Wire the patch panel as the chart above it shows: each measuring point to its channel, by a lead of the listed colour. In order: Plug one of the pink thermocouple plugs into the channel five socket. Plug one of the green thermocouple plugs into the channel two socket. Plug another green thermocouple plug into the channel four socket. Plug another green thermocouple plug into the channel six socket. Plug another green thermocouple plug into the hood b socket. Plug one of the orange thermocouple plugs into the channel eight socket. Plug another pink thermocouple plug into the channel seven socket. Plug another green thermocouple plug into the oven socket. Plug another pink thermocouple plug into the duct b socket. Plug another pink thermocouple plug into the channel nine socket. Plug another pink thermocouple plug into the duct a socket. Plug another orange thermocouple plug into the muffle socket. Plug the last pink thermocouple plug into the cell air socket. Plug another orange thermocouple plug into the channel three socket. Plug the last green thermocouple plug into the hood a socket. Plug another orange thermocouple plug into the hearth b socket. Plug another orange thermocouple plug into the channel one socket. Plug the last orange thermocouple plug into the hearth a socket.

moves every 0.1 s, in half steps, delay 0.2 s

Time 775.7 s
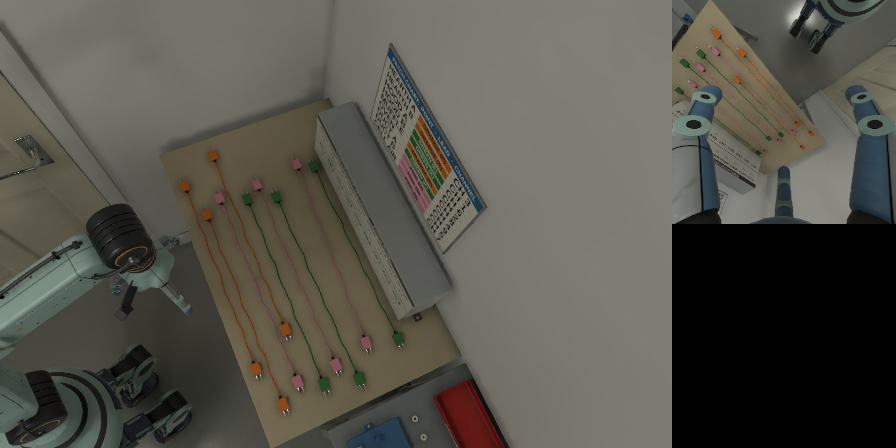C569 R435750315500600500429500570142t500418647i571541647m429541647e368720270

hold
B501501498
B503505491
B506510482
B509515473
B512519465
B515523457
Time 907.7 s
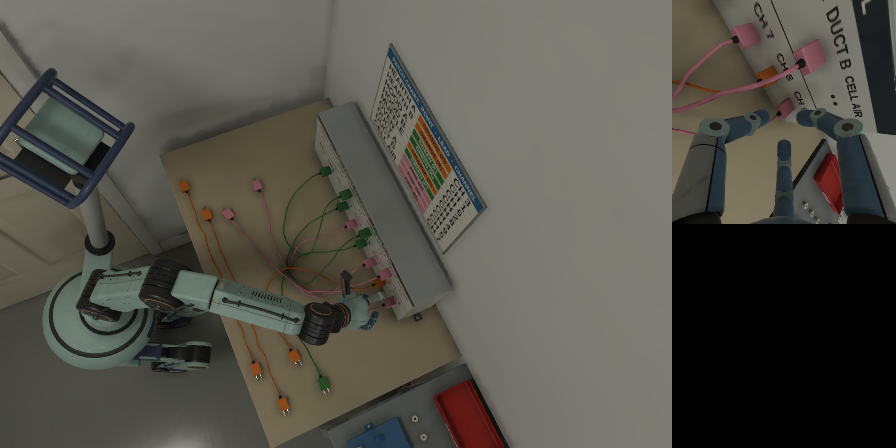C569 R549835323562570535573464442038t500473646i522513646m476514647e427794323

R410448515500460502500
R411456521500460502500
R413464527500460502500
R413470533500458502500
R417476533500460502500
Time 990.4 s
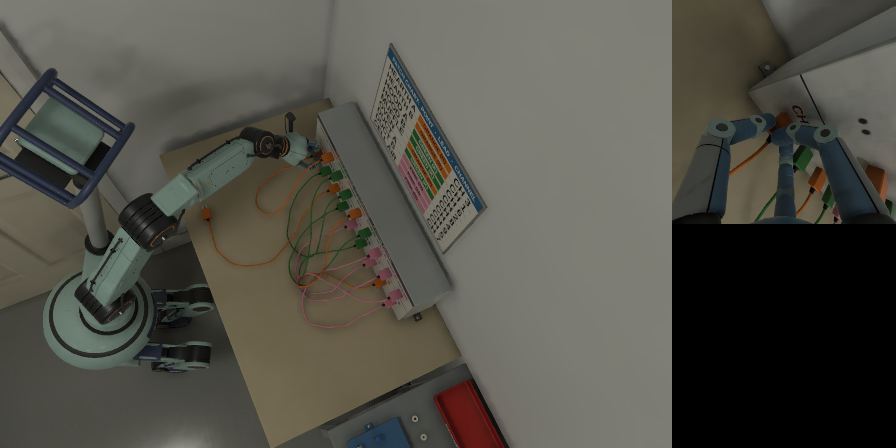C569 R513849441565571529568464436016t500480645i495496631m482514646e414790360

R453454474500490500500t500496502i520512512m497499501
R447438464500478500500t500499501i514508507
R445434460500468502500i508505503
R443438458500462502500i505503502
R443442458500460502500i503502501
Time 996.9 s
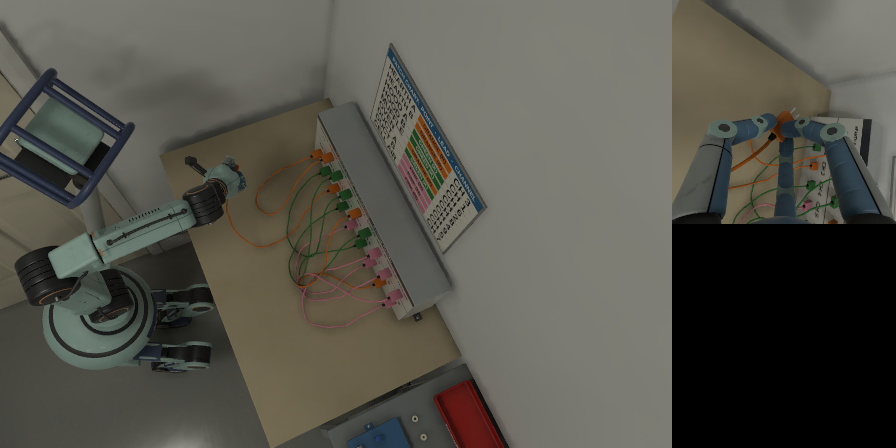C569 R458816408515572568593467515013t500481645i503502639m484513646e372775323

R559484540502540500500
R561492542502538500500
R563502544502538500500
R565510544500540498500
R565520544500540498500m512483491
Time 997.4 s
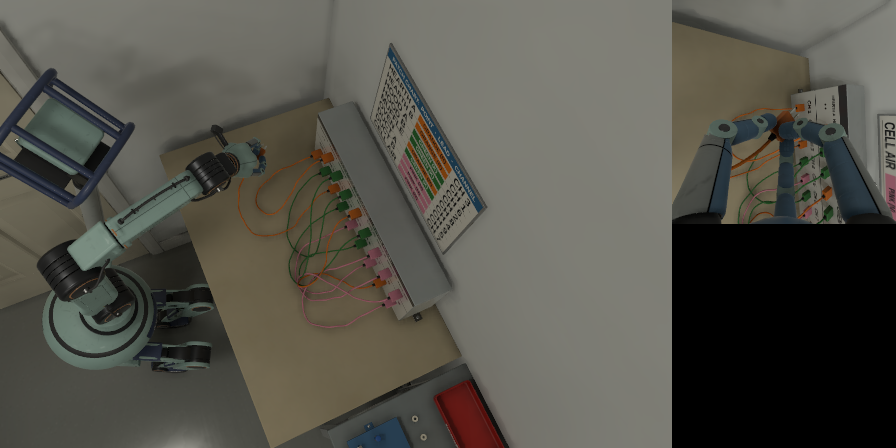C569 R474810419537572559593468481011t500482645i502501638m484513646e384775327

R565532544500540500500
R570546546502540500500
R569554544502538498500
R563554538500528498500
R555550532500518500500t501513494m511482491
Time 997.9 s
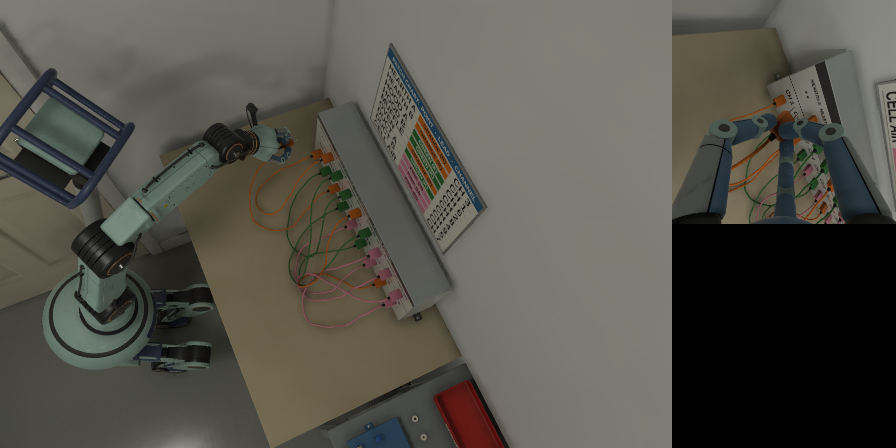C569 R493817430556572542580468448011t500482645i502501638m484513646e398779341

R545538523
R531520515500502498500
R516508505t501509496i505503504m505485495
Rt501505498i510506506m501490498
Rt501506498
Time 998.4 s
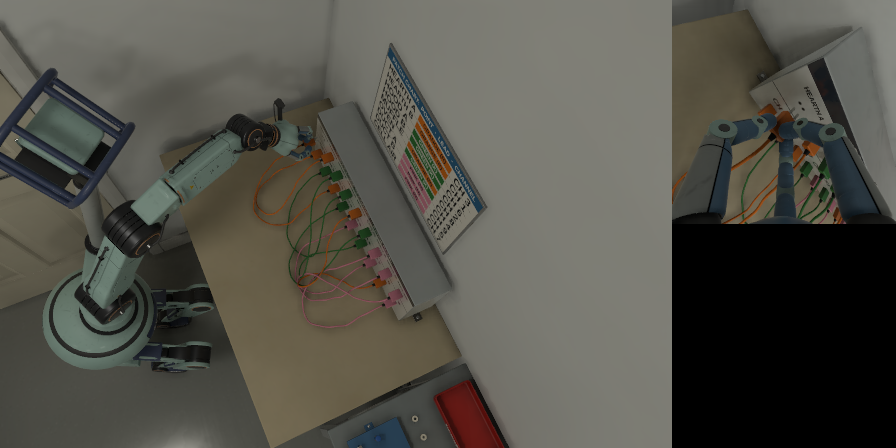C569 R507827438561571534571468437012t500481645i502501638m484513646e408785354

R500500500i505503502m505491497
Rt501506497m507492496
hold
R500500500498500500500
R502498502490496498500
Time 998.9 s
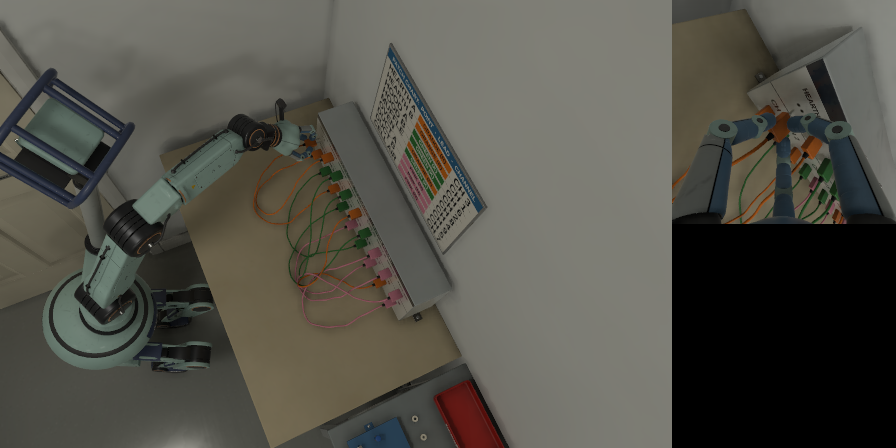C569 R507828438562571534571468437021t500481646i511506643m480511647e408785354

R506498504484490497500
R508498506490492498500t501505498m508493496
R508500504
R508500504
R508500504
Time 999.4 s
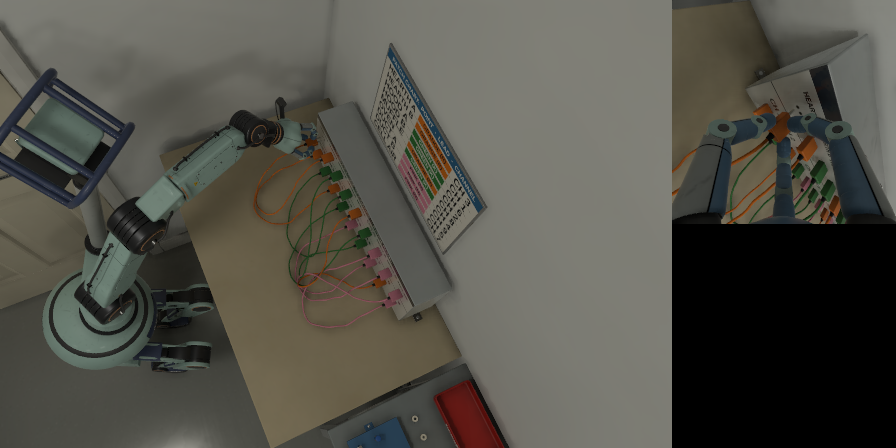C569 R508827439561573531573462444020t500481645i511506643m480511647e410786356

R510500504
R510500504
hold
hold
Rt500507497i498499499m510492495
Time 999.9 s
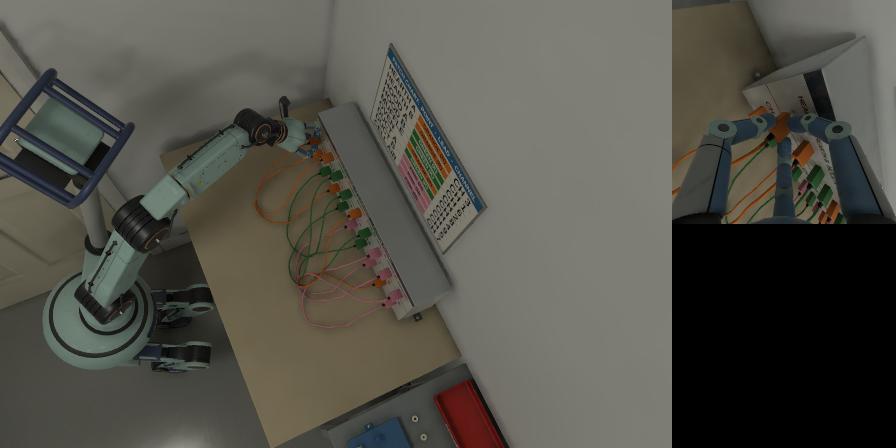C569 R511827440561573531574462444020t500481645i511506643m481512647e412788358

Rt500505498i500500501m508494496
Rt500507497i498499499m510493495
R506502502502506498500t500511495i494496496m515489492
R510504506506510498500t500516492i488493492m521486488
R514508510508510498500t500519490i486492490m524484484
